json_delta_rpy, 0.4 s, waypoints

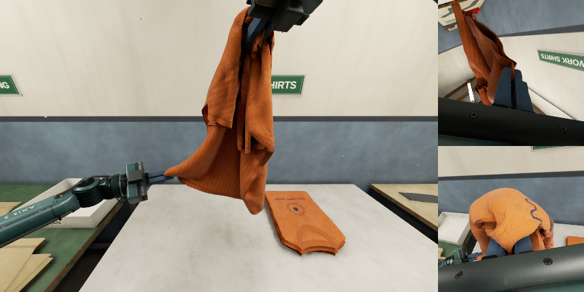R 508 -73 1564, 85 31 -43, 35 -94 0, 9. L 536 164 1199, 45 -89 -3, 76 37 54, 3. Base. Head 0 22. Camera 122 0 1470, 93 0 -37, 0 -100 0

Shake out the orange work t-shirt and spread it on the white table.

{"right": {"position": {"x": -6.9, "y": -38.2, "z": -31.0}, "rotation": {"roll": -0.5, "pitch": 0.5, "yaw": 0.0}, "grip": 0.05}, "left": {"position": {"x": -1.5, "y": 31.3, "z": 39.9}, "rotation": {"roll": 11.7, "pitch": -13.0, "yaw": -2.2}, "grip": 0.04}, "base": {"forward": -0.1, "left": -0.1, "turn_left": 0.0}, "head": {"pan": 0.0, "tilt": 0.1}}
